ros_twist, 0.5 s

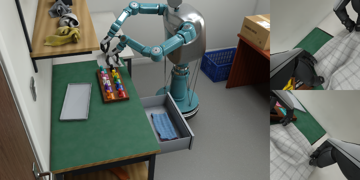R 697 -73 849, 2 1 -100, 97 23 2, 0, tips 14 37 126, 22 51 126, 3 50 126. L 666 109 837, 0 0 -100, -99 -11 0, 50, tips 15 -14 124, 21 -79 126, 4 -79 125. Base. Camera 925 1845 1901, -20 -77 -61, -97 24 1

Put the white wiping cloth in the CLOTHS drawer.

right_twist: {linear: {x: -0.001, y: 0.000, z: 0.000}, angular: {x: -0.02, y: 0.01, z: 0.08}}
right_gripper: {position: 0.000}
right_thumb: {thumb_x: 0.000, thumb_y: 0.000, thumb_z: 0.000}
right_index: {index_x: 0.000, index_y: 0.000, index_z: 0.000}
right_middle: {middle_x: 0.000, middle_y: 0.000, middle_z: 0.000}
left_twist: {linear: {x: 0.005, y: -0.019, z: -0.007}, angular: {x: 0.00, y: 0.00, z: -0.09}}
left_gripper: {position: 0.050}
left_thumb: {thumb_x: 0.000, thumb_y: 0.000, thumb_z: 0.000}
left_index: {index_x: 0.000, index_y: 0.000, index_z: 0.000}
left_middle: {middle_x: 0.000, middle_y: 0.000, middle_z: 0.000}
cmd_vel: {linear: {x: 0.000, y: 0.000}, angular: {z: 0.000}}
